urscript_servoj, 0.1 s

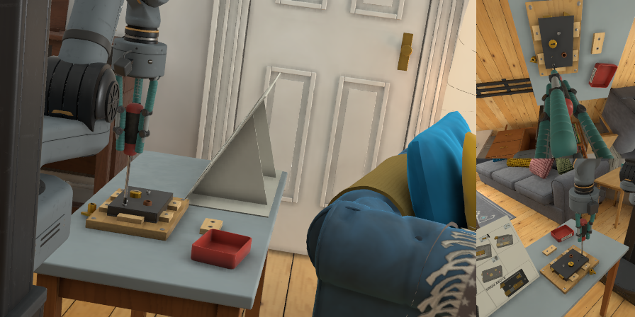R joints 25 -25 24 99 -18 67 -56, 565 -65 166, 0 1 -100, 61 -79 -1, 28. Torso joints 676. Camera -883 -416 529, 97 9 -24, 13 -98 12
servoj([0.4328, -0.4307, 0.4262, 1.7282, -0.3116, 1.1630, -0.9818])
rq_move(199)
set_torso([0.676])

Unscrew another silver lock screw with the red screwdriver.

servoj([0.4842, -0.5034, 0.4419, 1.7196, -0.3119, 1.1565, -1.4807])
rq_move(255)
